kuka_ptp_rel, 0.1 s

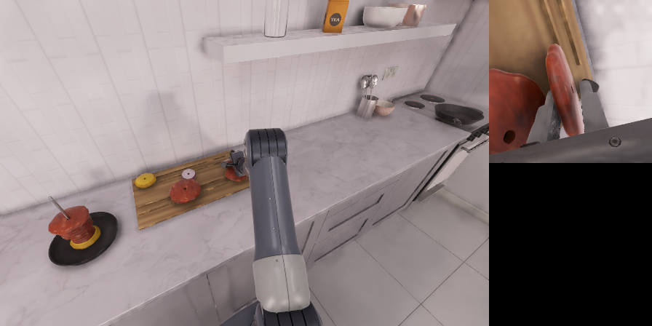R joints 21 61 71 -57 -22 135, 752 -196 63, 88 -1 -48, 48 0 88, 22. Torso joints 579. Base. Camera 18 113 701, 69 -36 -63, -46 -89 0

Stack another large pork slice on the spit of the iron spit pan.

GRIP(19.2)
